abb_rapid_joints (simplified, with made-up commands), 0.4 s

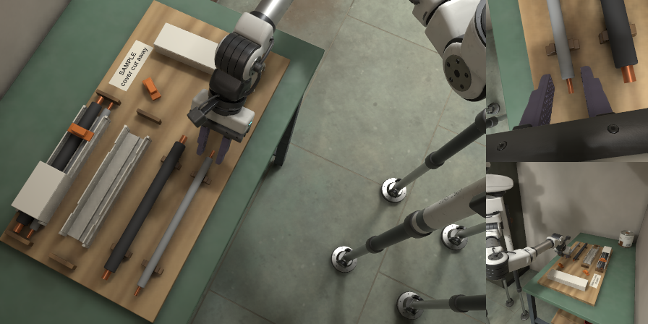R joints 28 87 -95 124 -92 55 -7, 549 342 55, -10 54 -84, 98 20 0, 32. Torso joints 651. Base. Camera 314 538 961, 18 -23 -96, -79 -62 0
MoveAbsJ [28.4,86.6,-94.7,123.9,-92.0,54.8,-6.8], v10, fine, tool0;
g_MoveTo 32.1;
Set_torso [651.0];
Set_base [0.0,0.0,0.0];

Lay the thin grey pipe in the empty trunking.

MoveAbsJ [28.0,85.8,-96.3,123.4,-93.6,53.9,-6.7], v40, fine, tool0;
Set_base [-0.1,0.0,0.0];
